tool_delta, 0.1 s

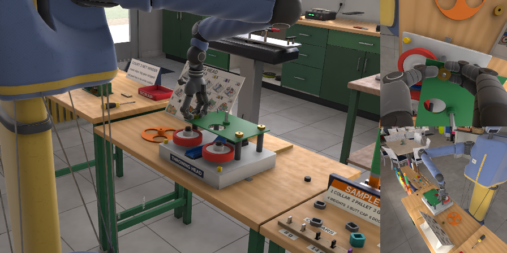R 36 632 1727, 0 100 0, 62 0 78, 15, tips 0 -22 158, 15 10 159, -15 20 161. Base. Camera 1548, 1 36 93, 100 -3 0

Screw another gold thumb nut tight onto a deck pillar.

R500501500500500500503t500498500i500503500m500502500 B500500500
